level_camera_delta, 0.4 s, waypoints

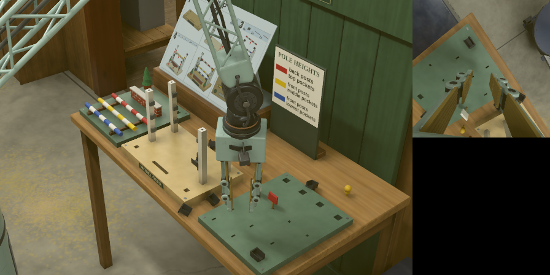R 85 1017 1201, 2 100 6, -99 2 11, 43. Camera 1938, 0 56 83, 100 1 0

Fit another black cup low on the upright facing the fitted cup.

R525535455501455501500
